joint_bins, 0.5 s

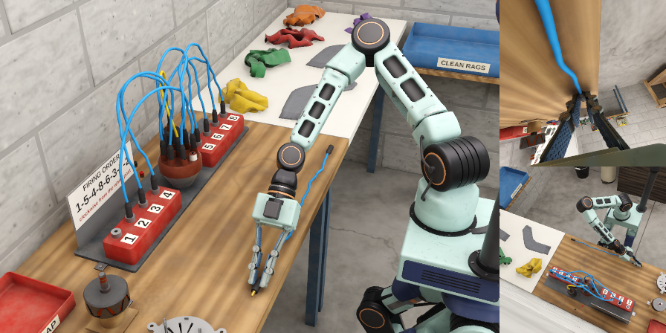R joints -134 -61 -114 130 -13 14 103, 381 272 22, -1 77 -64, -100 -2 0, 13. Torso joints 312. Base. Camera 52 1094 924, 32 -76 -56, -93 -38 -2

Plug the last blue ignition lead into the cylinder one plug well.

124 163 146 122 123 151 135 0 128 128 128 128
